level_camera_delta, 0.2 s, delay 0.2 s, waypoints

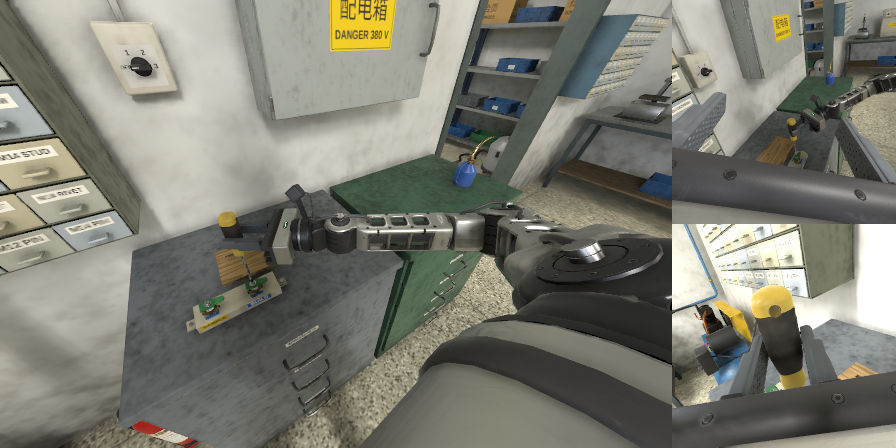R -199 297 319, -100 5 2, 2 0 100, 33. L -379 -13 -6, 50 7 86, 79 37 -49, 110. Base. Head -37 40. Camera 499, 0 64 77, 100 0 0

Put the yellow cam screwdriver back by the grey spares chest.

R500485500500500499490 L500500501 B500500500
